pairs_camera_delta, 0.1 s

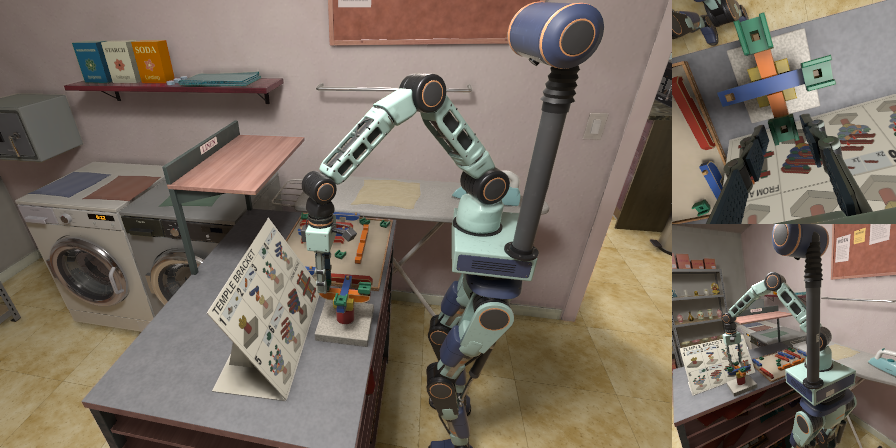R -32 154 1098, 3 87 50, -19 49 -85, 46. Base. Camera 844, -3 -87 -50

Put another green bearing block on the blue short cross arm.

position x=+0 y=-19 z=-6 | base forward=+0 left=+0 turn_left=+0.0
